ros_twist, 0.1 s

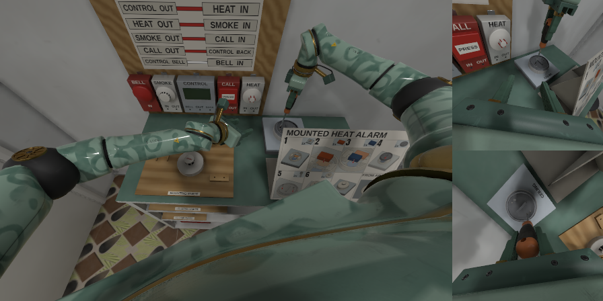R 465 -455 1070, -1 0 -100, -61 79 1, 33. L 426 -230 1065, 32 -81 -50, -93 -36 0, 54. Base. Camera 91 -27 1512, 50 -21 -84, -38 -92 0

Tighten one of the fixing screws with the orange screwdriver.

right_twist: {linear: {x: -0.002, y: -0.001, z: 0.010}, angular: {x: 0.00, y: 0.01, z: 1.79}}
right_gripper: {position: 0.023}
left_twist: {linear: {x: 0.000, y: 0.000, z: 0.000}, angular: {x: 0.00, y: 0.00, z: 0.00}}
left_gripper: {position: 0.054}
cmd_vel: {linear: {x: 0.000, y: 0.000}, angular: {z: 0.00}}
